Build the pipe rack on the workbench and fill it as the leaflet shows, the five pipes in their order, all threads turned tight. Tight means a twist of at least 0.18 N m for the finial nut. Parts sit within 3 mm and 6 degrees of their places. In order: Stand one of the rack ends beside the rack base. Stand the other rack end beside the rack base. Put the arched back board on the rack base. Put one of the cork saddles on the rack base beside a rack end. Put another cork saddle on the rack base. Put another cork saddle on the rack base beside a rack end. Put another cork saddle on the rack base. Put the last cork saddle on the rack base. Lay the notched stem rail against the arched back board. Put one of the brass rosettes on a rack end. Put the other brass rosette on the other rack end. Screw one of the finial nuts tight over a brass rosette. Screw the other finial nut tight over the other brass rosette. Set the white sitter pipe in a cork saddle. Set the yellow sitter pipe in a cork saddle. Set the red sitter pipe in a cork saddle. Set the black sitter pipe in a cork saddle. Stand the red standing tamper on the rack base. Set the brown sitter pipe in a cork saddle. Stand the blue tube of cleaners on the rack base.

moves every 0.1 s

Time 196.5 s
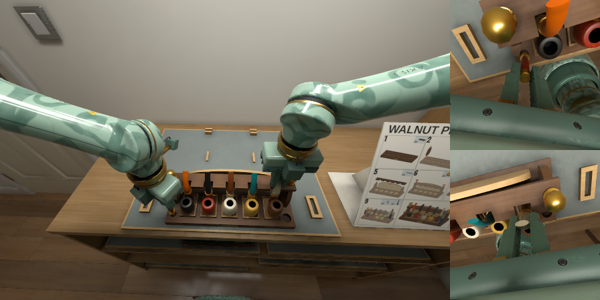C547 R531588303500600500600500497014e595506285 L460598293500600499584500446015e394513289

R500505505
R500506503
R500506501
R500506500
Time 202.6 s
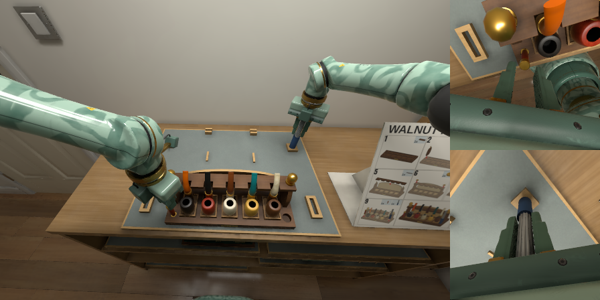C547 R565598363499600500585501447020e584527296 L460597293499600499584500446026e395511289

hold
R500499500500500500494
hold
R500497499
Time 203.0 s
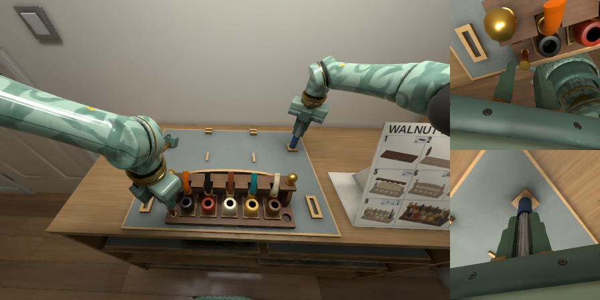C547 R564598364499600500585501447016e584527296 L460597293499600499584500446026e395511289

R500492499
R500486497
R498481492
R494474484
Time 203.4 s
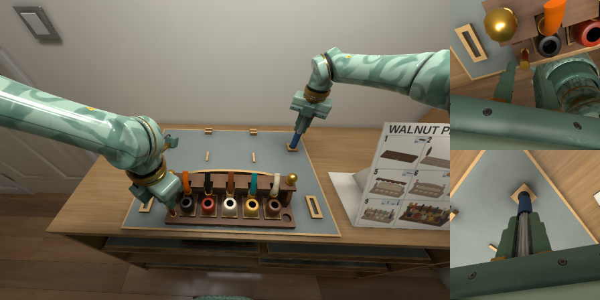C547 R564591361499600500585501447016e586523294 L460597293499600499584500446026e395511289

R491465474
R489459468e519465482
R489458466e516465479
R489459465e514470480
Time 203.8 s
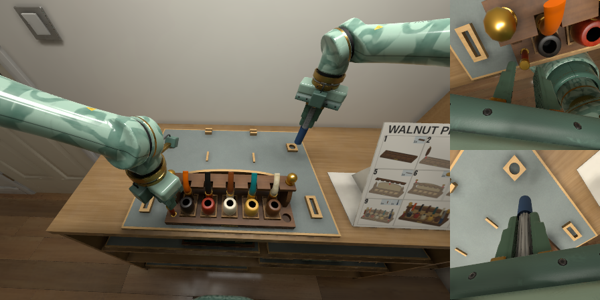C547 R559574348499600501585501447016e594509286 L460597293499600499584500446026e395511289

R488460466
R487464463
R485470457499501500500
R484480453
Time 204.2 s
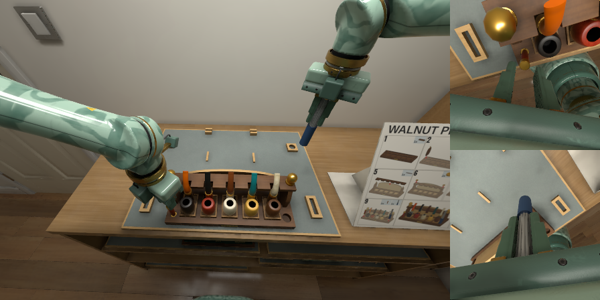C547 R553560330500600501584501446016e601498277 L460597293499600499584500446026e395511289

R483490451
R482495449
R482498448
R482502448e508495488
